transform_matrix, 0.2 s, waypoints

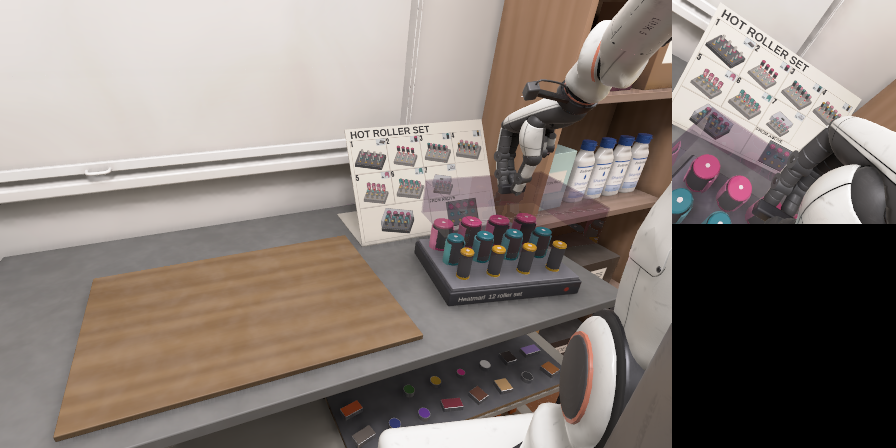R 600 -185 230, 0 1 -100, 100 3 0, 9, tips 22 50 177, 34 80 179, 9 82 178, -15 61 80, -31 59 72. Base. Camera -115 283 540, 87 -12 -47, -13 -99 2
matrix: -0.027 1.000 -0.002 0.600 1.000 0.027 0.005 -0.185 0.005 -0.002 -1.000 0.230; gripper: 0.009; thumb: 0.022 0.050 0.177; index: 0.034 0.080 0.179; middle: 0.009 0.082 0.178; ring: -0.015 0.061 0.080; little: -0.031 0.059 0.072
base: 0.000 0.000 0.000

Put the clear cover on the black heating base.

matrix: -0.010 1.000 -0.003 0.601 1.000 0.010 0.005 -0.185 0.006 -0.003 -1.000 0.227; gripper: 0.000; thumb: 0.025 0.067 0.172; index: 0.032 0.070 0.176; middle: 0.009 0.075 0.175; ring: -0.014 0.060 0.080
